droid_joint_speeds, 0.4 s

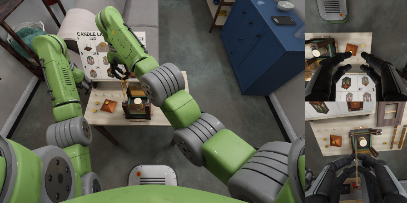R joints -35 52 42 8 131 137 -102, 554 147 1137, -10 -1 -99, -8 -100 2, 0, tips 19 -6 146, 18 8 147, -18 8 147, -18 -6 146. L joints 20 -10 89 36 114 154 2, 493 350 1097, 0 0 -100, 5 100 0, 21, tips 18 19 147, 18 -18 146, -18 -19 147, -18 19 147. Torso joints 826. Base. Camera 102 3 1656, 50 0 -87, 0 -100 0

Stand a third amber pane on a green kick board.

[-0.04, 0.00, -0.25, 0.14, 0.13, -0.20, 0.08, 1.00, 0.000, 0.000, 0.000, 0.000, 0.000, 0.000, 0.000, 0.000, 0.000, 0.000, 0.000, 0.000, 0.00, 0.00, 0.00, 0.00, 0.00, 0.00, 0.00, 0.83, 0.000, 0.000, 0.000, 0.000, 0.000, 0.000, 0.000, 0.000, 0.000, 0.000, 0.000, 0.000, 0.000, 0.000, 0.000, 0.000]
